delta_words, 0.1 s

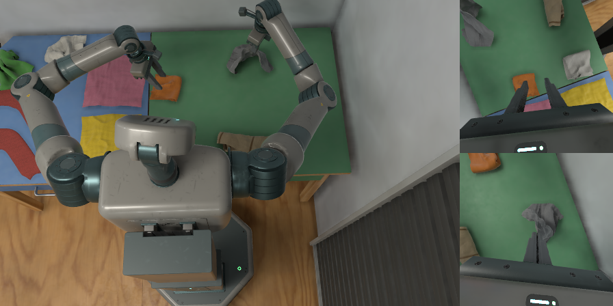R 108 1347 923, -11 99 11, 52 -4 85, 2. L -255 1336 771, 26 97 -2, -20 3 -98, 44. Base. Camera 2357, 1 94 34, 100 -1 0

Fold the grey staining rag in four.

R left 11 up 41 near 15 tipaway 2 ccw 5 tipleft 5 close 2 L left 1 up 1 near 8 tipnear 1 ccw 3 tipright 9 B500500500
